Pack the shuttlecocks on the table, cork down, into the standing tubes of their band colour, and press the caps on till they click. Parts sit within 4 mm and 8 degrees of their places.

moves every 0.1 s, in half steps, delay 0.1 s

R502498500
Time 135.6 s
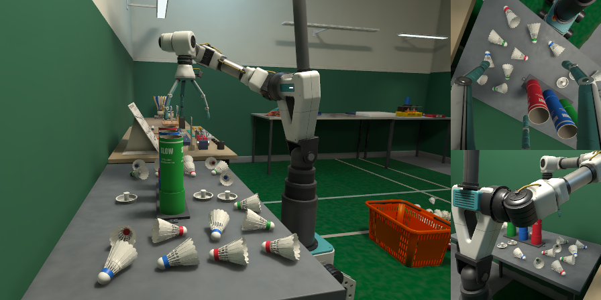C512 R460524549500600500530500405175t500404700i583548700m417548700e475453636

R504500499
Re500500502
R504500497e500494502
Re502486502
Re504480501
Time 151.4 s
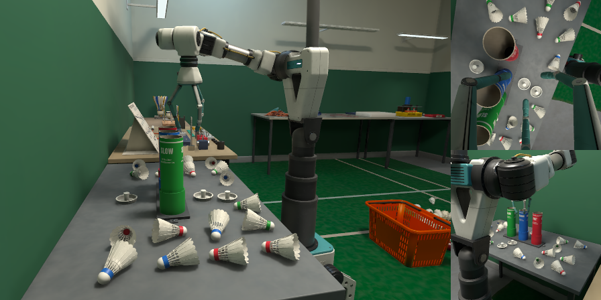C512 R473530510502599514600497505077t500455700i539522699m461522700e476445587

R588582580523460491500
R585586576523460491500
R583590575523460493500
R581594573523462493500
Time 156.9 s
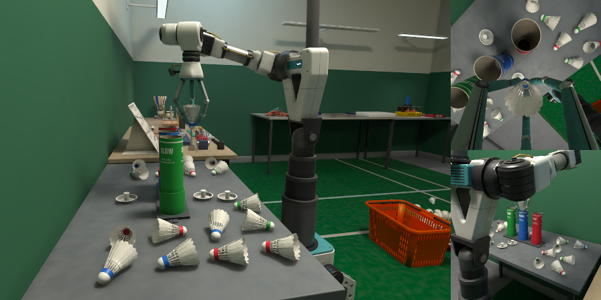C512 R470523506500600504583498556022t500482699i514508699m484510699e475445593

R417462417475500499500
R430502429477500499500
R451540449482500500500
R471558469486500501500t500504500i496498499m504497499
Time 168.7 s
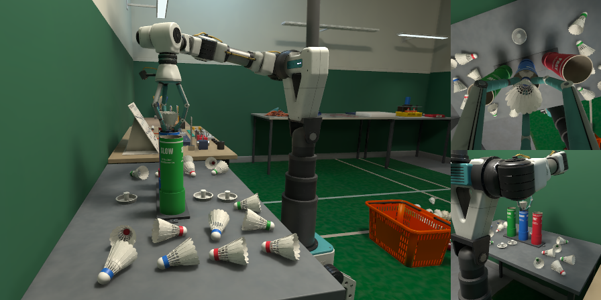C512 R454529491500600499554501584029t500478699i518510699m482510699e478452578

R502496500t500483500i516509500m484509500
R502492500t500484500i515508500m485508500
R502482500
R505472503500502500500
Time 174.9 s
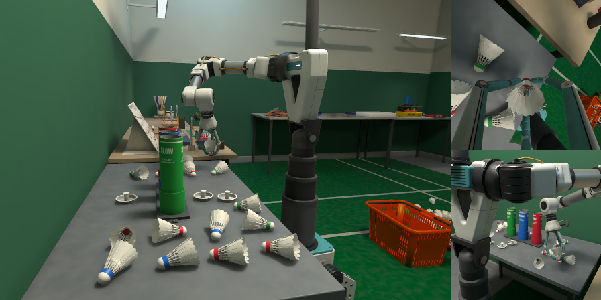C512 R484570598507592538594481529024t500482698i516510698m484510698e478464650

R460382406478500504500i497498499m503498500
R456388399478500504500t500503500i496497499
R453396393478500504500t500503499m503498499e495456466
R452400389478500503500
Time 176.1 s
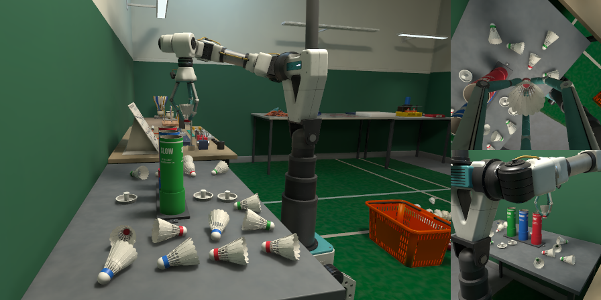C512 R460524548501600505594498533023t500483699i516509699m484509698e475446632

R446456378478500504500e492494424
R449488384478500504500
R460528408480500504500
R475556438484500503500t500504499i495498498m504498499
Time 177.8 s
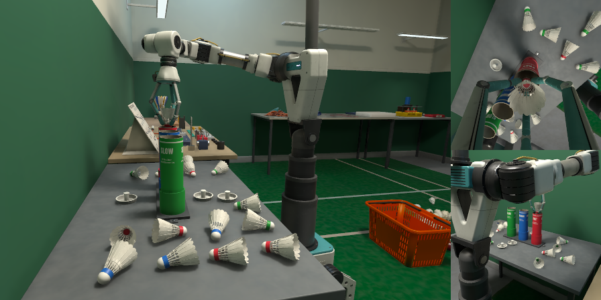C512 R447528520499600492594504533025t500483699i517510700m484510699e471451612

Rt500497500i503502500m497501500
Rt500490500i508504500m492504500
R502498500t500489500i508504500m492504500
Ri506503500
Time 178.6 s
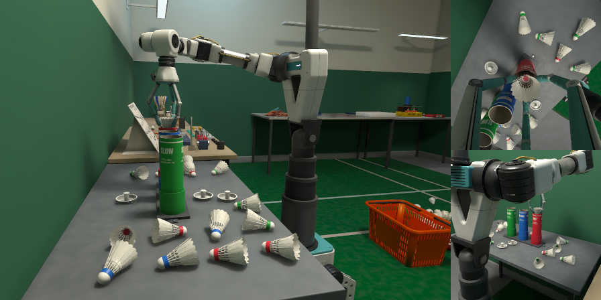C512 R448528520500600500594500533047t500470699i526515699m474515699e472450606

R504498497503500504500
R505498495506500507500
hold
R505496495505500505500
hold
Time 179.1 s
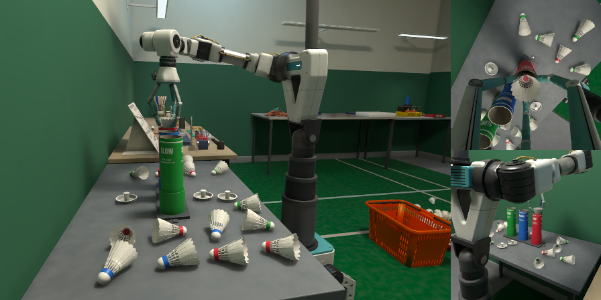C512 R448529520497600502594502533047t500470699i526515699m474515699e472449605

hold
hold
R504498499t500497500i503501500m496502500
Rt500491500i508504500m492505500
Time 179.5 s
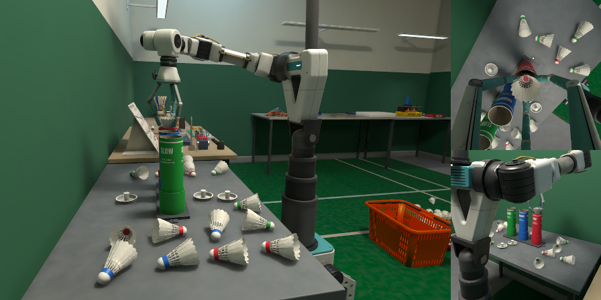C512 R448528520496600503594502533047t500470699i526515699m474515699e472449604

Rt500486500i512507500m487507500
Ri510506500
hold
Rt500498500
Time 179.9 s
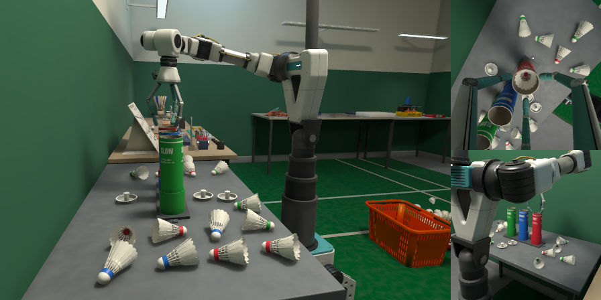C512 R448528520496600503594502533073t500456699i537521699m463522699e472449604

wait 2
R502496500
R502486500497500496500
R503476505492500493500
R510474531488504492500
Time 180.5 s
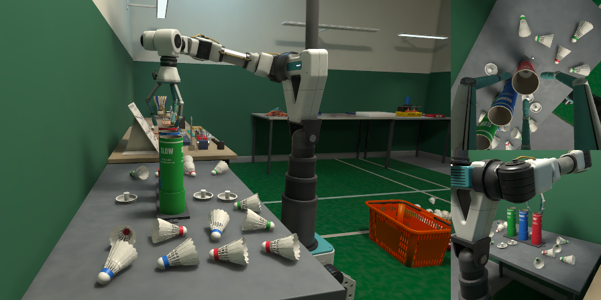C512 R448528520497600503594502533077t500455699i539522699m461522699e472449604

R521482563484508493500
R532506595479512496500
R540534614475516497500
R544564622473518497500
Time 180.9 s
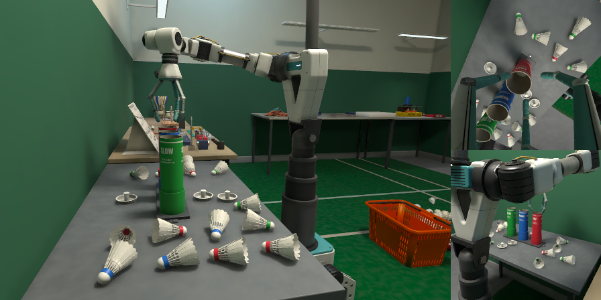C512 R450526527500600495595501530077t500455699i539522699m461522699e472449617

R543586618473520496500e533560677
R541602610473520496500
R538610602473520496500
R537616597473518496500
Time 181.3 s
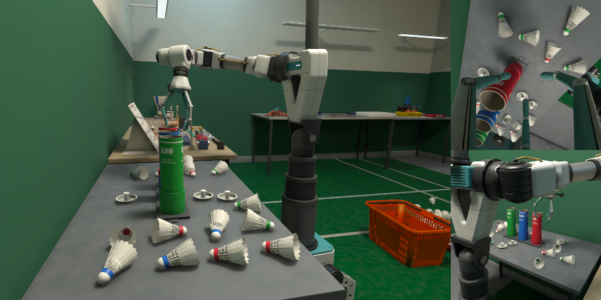C512 R456537544500598480598504520077t500455699i539522699m461522699e476457645

R534620593473518496500
R532620583473518497500
R528616574475518497500
R522606555479514498500e559554576
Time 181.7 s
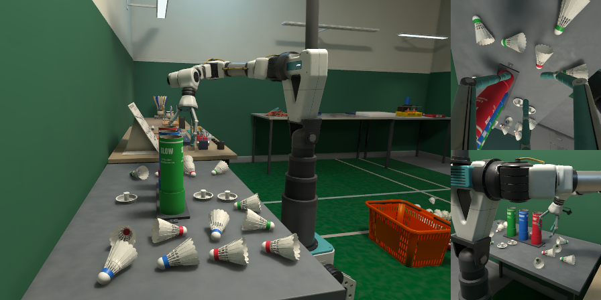C512 R461555558499594466599504510077t500455699i539522699m461522699e486469666

R516592538485510499500e541540549
R510562520492506500500e524526528
R506534509496504501500e513514514
hold
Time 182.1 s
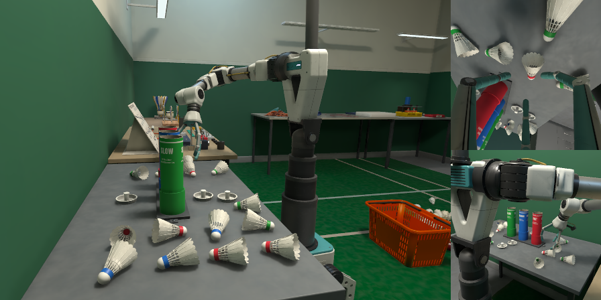C512 R463570565498590457600504503077t500455699i539522699m461522699e493477675

hold
hold
hold
R502526500t500503500i498499500m502499500
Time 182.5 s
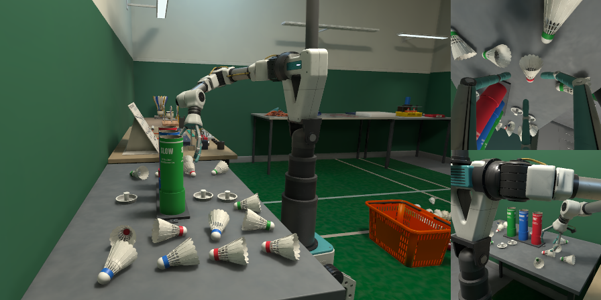C512 R464572565497590457600504502077t500455699i539522699m461522699e494477676

R504554497t500504500i496497500m504498500
R504572499t500506500i493496500m508496500
R504570499t500501500i499500500m501500500
R502552500m499500500
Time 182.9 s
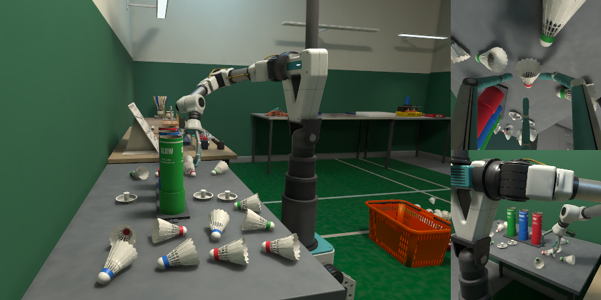C512 R464580565497590457600504502066t500460699i534519699m466520699e493480674

R504534499
hold
hold
hold
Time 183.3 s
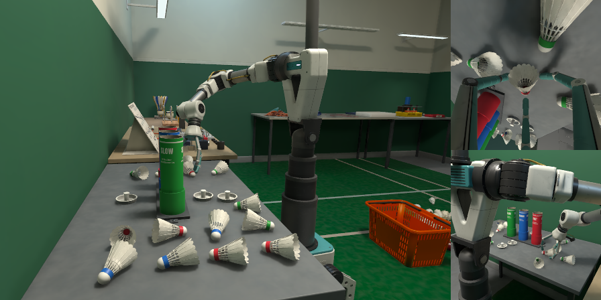C512 R464585565497590457600504502070t500458699i536521699m464520699e493483673

Ri501500501
hold
hold
Ri502500501
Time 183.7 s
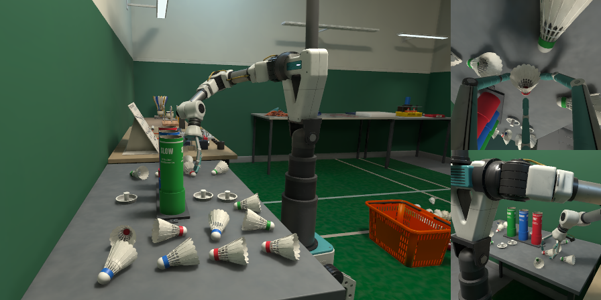C512 R464585565497590457600504502070t500458699i535521699m464520699e492483673

R502500498
Rt500501500i501499500m501500500
Rt500507500i495496500m505497500
Rt500512500i490493500m510495500
Rt500512500i490494500m510494500
Rt500512500i490494500m510494500
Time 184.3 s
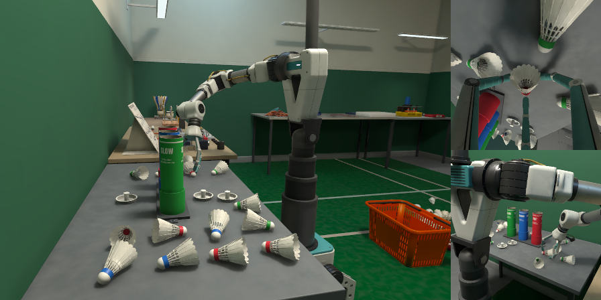C512 R464586565497590457600504502058t500465699i531517699m469518699e492483673

Rt500512500i490494500m510494500
Rt500512500i490494500m500501500
Rt500501499i497499499m503499499
Rt500499499i497498498m507496498
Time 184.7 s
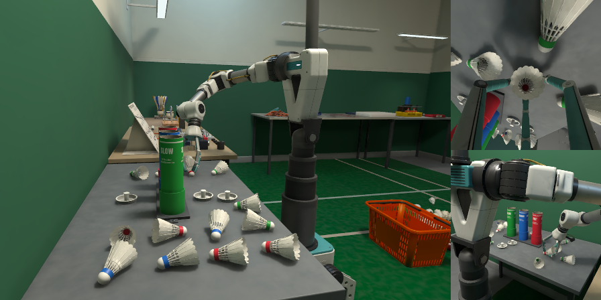C512 R464586565497590457600504502033t500480700i519511700m477513699e492483673

R502486498t500498499m506496499
R504470497t500506499i494496499m508495499
R501444494502500500500e502476508
R500418490506500501500t500503500i498499500m502499500e496464503
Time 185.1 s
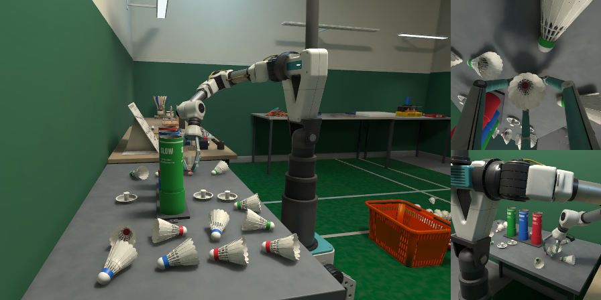C512 R464584565497590457600504502026t500480698i516509698m482510698e493483673

R497394478513500501500t500502500i498499500m502499500e483448487
R495374468519500502500t500503500e471438469
R491362457525500501500i497498499m503498499e459432449
R487356448527500501500e451426431
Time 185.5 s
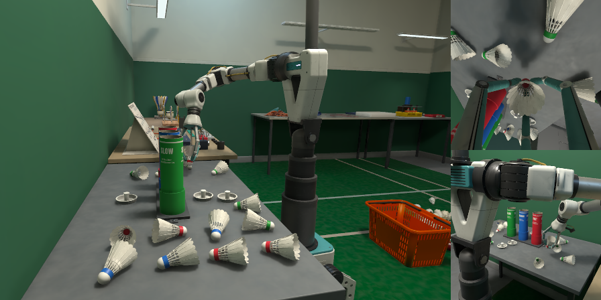C512 R463571563496592461600505502023t500482699i515509699m484509698e491476672

R485358440529502502500i496498499m504498499e445422411
R482360432529502502500t500503499e447420401
R481364426527502503500i497498499e450420388
R477364421527500503500e456418378
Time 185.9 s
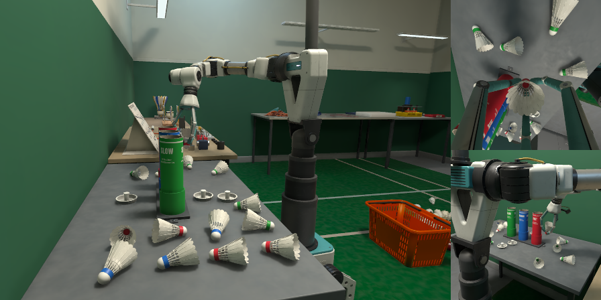C512 R460550556496597474600505502022t500483699i514509699m484509698e482464659

R479370417527500503500
R475372411527500503500
R474382403527500503500
R470392396527500503500
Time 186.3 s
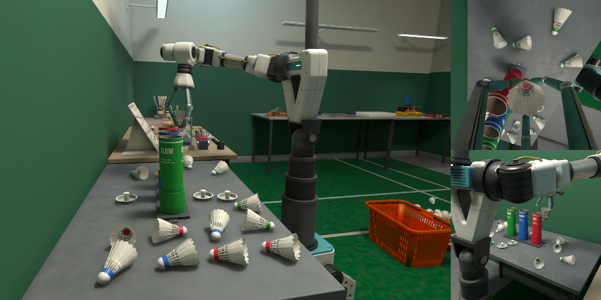C512 R456530544495599489600506502022t500483699i515509699m484510698e476451640

R467424390527502503500
R466466387525502503500
R472512404523502503500
R481548430519500504500
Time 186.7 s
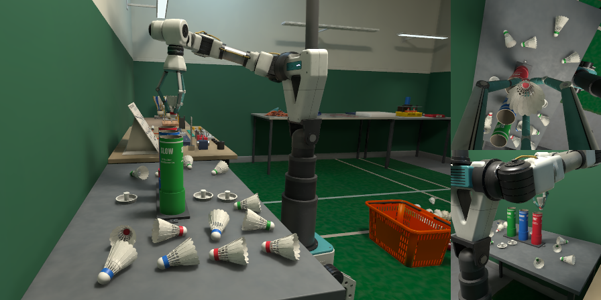C512 R450517529494600503600506503022t500483699i515509699m484510698e473443614

R489560459
R496558482
R500542492
R502524498
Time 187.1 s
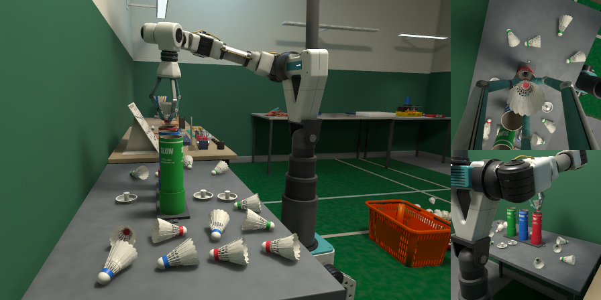C512 R447525521493599512600506503022t500483699i515509699m484510698e473446599

hold
hold
hold
R502500500493500495500m503497500
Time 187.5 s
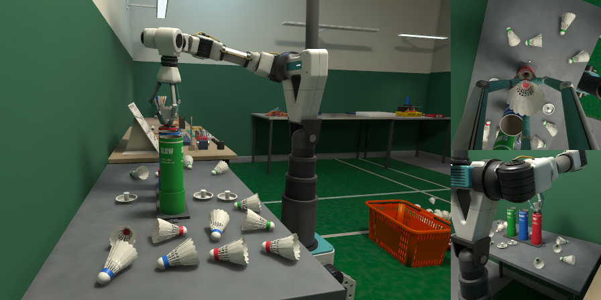C512 R447528521493599512600507503022t500483699i515509699m484510698e473447599

R502502500488500492500t500501500i498499500m501499500
R502504502481500488500t500499500i501500500m500500499
R502504502481500488500i501501500m499501499
R502500500484500491500t500498500i502501500m498501500
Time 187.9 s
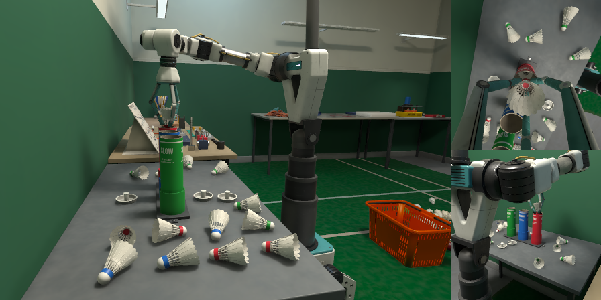C512 R447529521497600505600503503024t500482699i515509699m484510698e472449602

R502500500t500498500i502501500m498501500
Rt500495500i504502500m496502500
R504498497t500490500i509505500m491505500
R504496497t500485500i513508500m487508501
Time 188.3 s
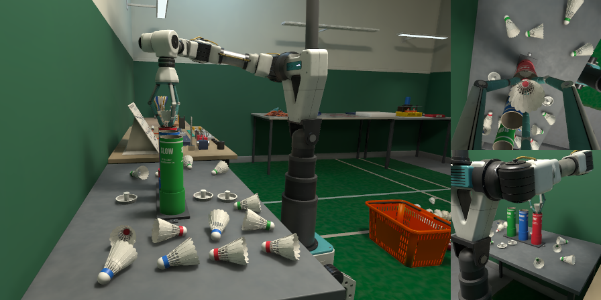C512 R447529520500600500600500503031t500478699i518511699m480512698e471451606

R504492497t500483500i516509500m484509501
R502482500t500484501i515508501m486508501
R502468500t500490500m492504500
R502442500i505503500e507470496
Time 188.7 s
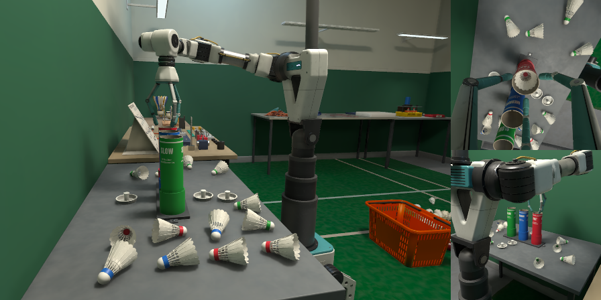C512 R447528520500600500600500503073t500457700i537521700m463522700e472451606

R504422499t500499500
R504430497
hold
hold
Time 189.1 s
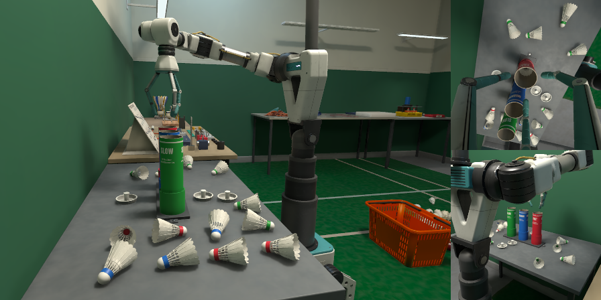C512 R447518520500600500600500503078t500455700i540523699m461522699e473446606

hold
hold
hold
B500501500
B501508500
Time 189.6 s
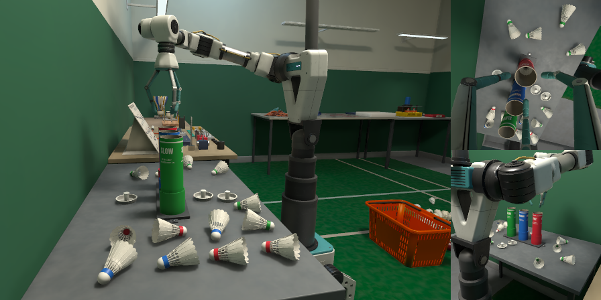C512 R447517520500600500600500503078t500455700i540523699m461522699e473445606

R504498499 B502522500
B504538499
B505551499
B505559499
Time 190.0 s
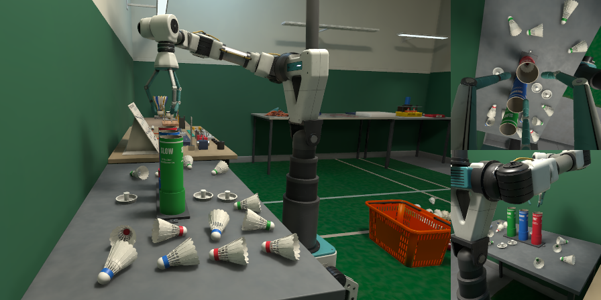C512 R448517515500600499600500503078t500455700i540523699m461522699e475445597

B505561499
B505557499
B505548499
B504536499
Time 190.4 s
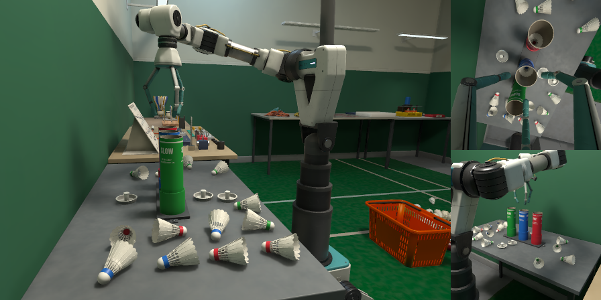C512 R455517487500600500600500503078t500455700i540523699m461522699e480445573

B502521500
hold
hold
hold
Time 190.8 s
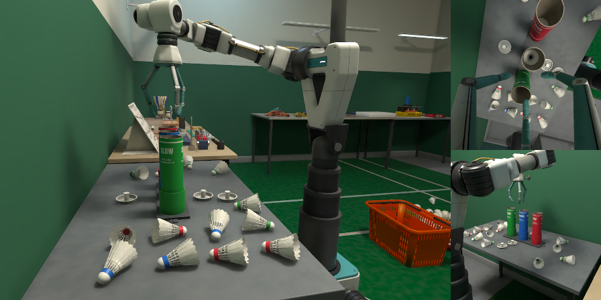C512 R457517477500600501600500502078t500455700i540523699m461522699e482445565

hold
hold
hold
hold
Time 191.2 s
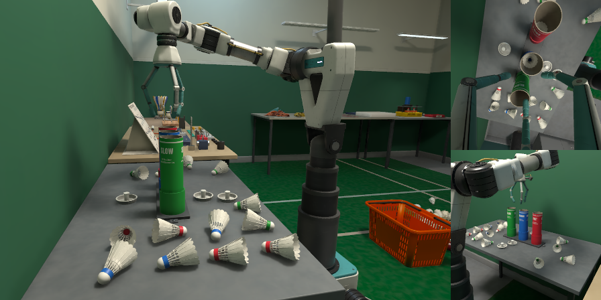C512 R456517480500600499600500502078t500455700i540523699m461522699e482445566

hold
hold
hold
R527504484497492496500 B500500500
